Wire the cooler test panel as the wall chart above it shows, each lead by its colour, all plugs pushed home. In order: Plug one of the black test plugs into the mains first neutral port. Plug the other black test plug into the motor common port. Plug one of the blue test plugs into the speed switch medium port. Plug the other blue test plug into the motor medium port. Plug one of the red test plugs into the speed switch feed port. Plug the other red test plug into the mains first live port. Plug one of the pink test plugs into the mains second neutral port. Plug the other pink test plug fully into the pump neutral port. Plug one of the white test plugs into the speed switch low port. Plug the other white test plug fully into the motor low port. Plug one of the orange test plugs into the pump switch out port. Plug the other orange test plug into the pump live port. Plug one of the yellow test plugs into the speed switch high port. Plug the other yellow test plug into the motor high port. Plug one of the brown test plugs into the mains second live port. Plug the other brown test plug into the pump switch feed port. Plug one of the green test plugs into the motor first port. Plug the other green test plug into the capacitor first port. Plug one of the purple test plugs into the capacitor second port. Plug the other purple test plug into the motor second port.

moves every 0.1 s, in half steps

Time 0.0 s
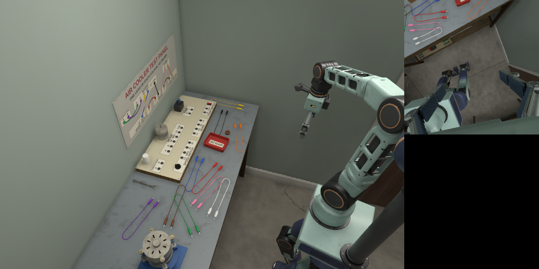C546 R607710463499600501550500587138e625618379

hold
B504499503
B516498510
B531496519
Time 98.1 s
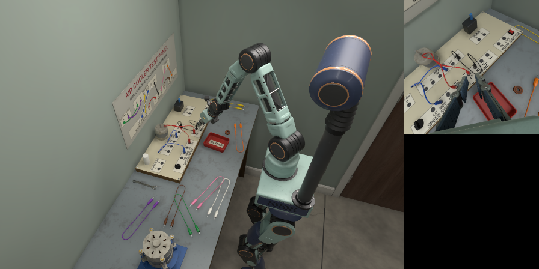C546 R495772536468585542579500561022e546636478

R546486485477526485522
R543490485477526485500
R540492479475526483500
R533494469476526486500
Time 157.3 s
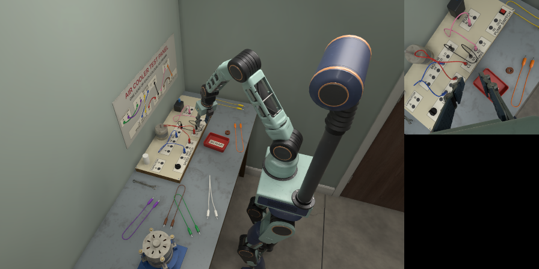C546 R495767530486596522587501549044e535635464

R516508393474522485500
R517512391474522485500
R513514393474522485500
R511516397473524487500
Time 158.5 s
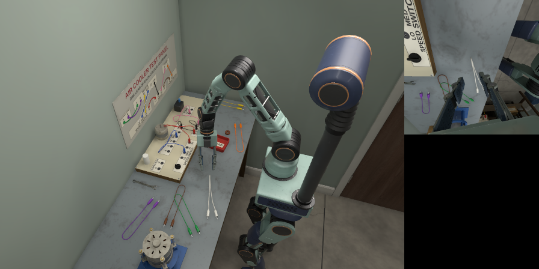C546 R501777461500593463600500499044e529636454

R507518399470524502500
R505518398472524503500
R505518398471524505500e486520524
R507518399472522506500e481524528
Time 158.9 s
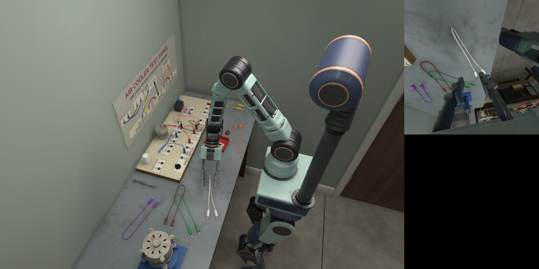C546 R503782439490583445598499481044e527639458

R506518403471522507500e478534541
R504522414473522508500e470548552
R503530430473524508500e462566561
R500538452475522509500e458584571
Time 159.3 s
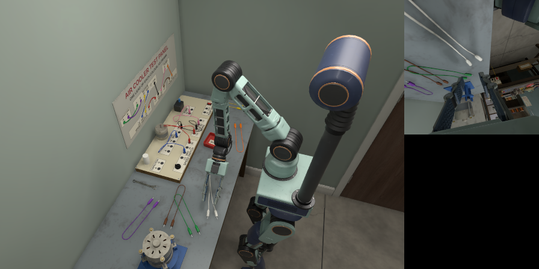C546 R504787421476570432594499465044e520649468

R500540474479518510500
R499536490486514507500
R498524499492510504500
R500510500496504502500
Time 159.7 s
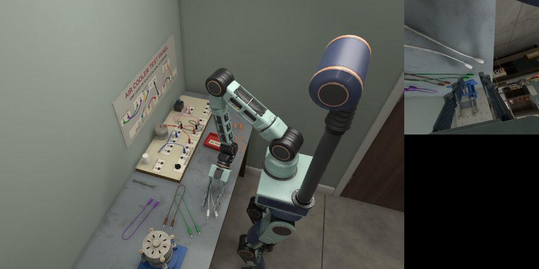C546 R504794419466562429590500457044e515664480

hold
hold
hold
R498504499500492500478
R497508498502486501500
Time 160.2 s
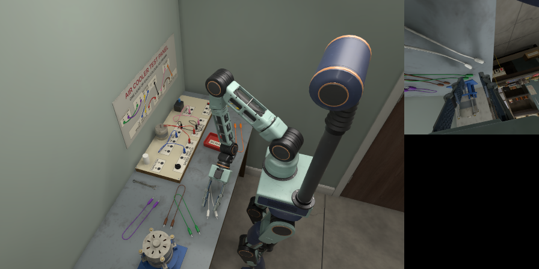C546 R504794419468561428591500459043e514665480

R497510498502484501500
R498510499500482500500
R497512501500482500500
R497512498500482500500
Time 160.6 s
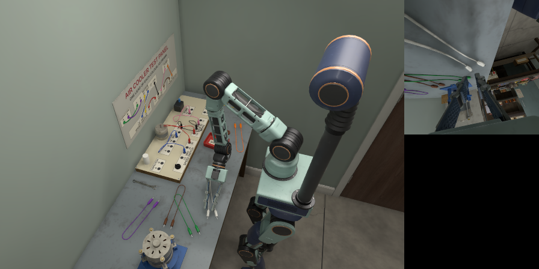C546 R503796419477561424596500471022e512666477

R497510498500482500500
R497510498501482498500
R498514499501482498500
R498518499500484500500
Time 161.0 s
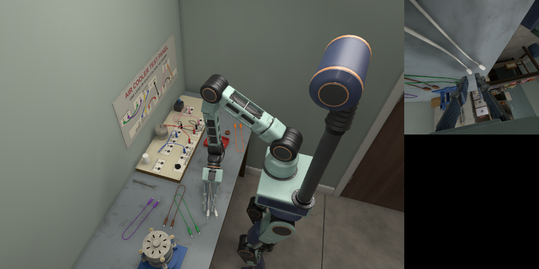C546 R502799418488562422599500485022e508668474

R498522499500490500500
R500524500
R500516500
hold
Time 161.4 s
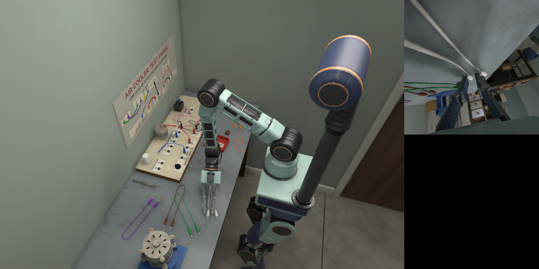C546 R502803418492562422599499490022e506672473

hold
R500500500500500500478
hold
hold
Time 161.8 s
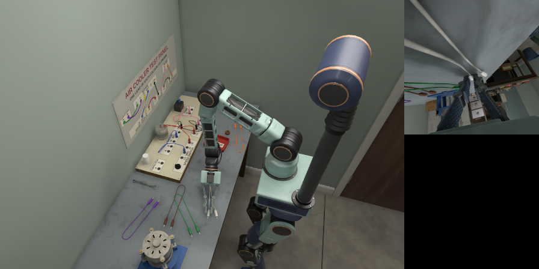C546 R502803418492562422599499490012e506672473

hold
hold
hold
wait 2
R500478500
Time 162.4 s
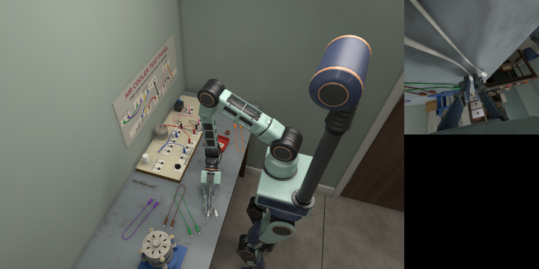C546 R502803418492562422599499490011e506672473

R500452500
R502430501499500502500
R503418499494500501500
R504408498490498501500
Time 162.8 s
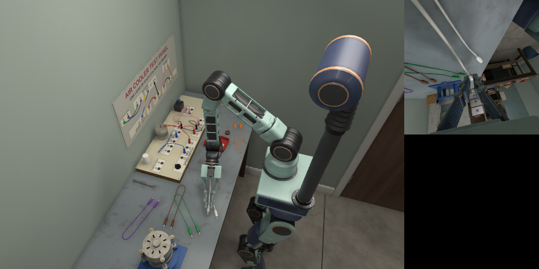C546 R502789418491561421599500489011e512659470

R506402494487496501500
R509400494483496501500
R509398494480498501500
R511398495480498501500
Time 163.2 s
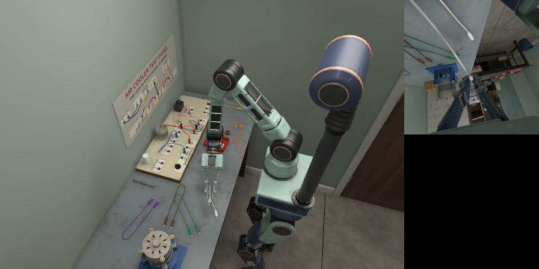C546 R504768417492552415600500491011e523645467

R512396493480496501500
R513398492480496501500
R514398490480496501500
R516396491478496500500
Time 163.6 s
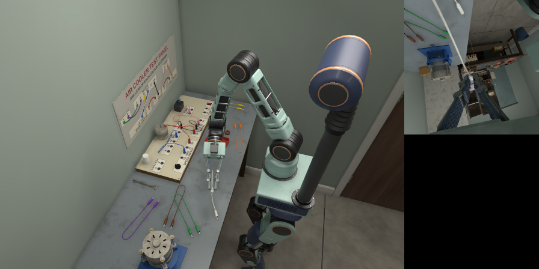C546 R506746416493541409600500492011e535634463

R514394493477496502500
R513396492477496502500
R513396492476498501500
R512394493476498501500
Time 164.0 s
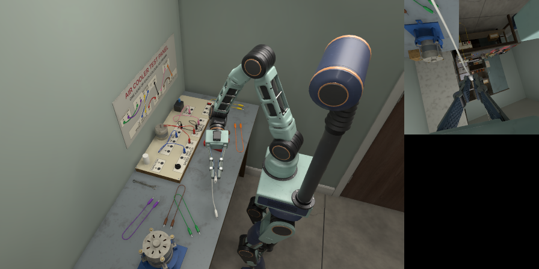C546 R509723414494527404600500494011e547627458

R508394496476496501500
R505394496476496501500
R503396495478494500500
R501400496486488500500
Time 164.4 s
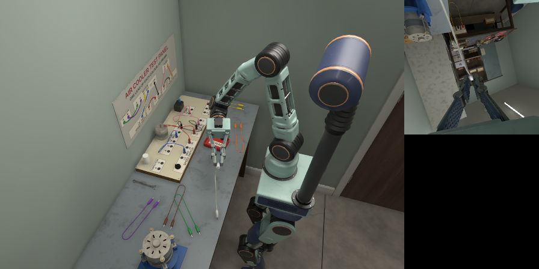C546 R511701413497512401600500497011e557622452

R494408494493480500500
R489438491502476501500
R487470491511474502500
R486490493517474504500
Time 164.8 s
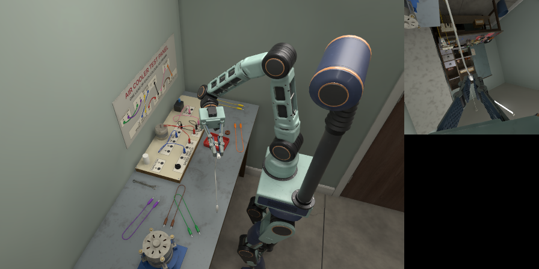C546 R510687411514514402599500514011e559621448

R486498493519476503500
R487502491515482503500
R485502490511488502500
R484500492
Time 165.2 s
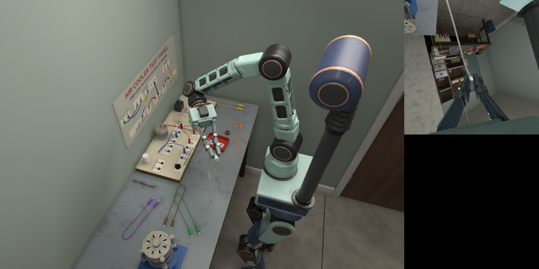C546 R506687409528526407596500528011e556621447

R484500492
R487500491
R488500492
R492500494
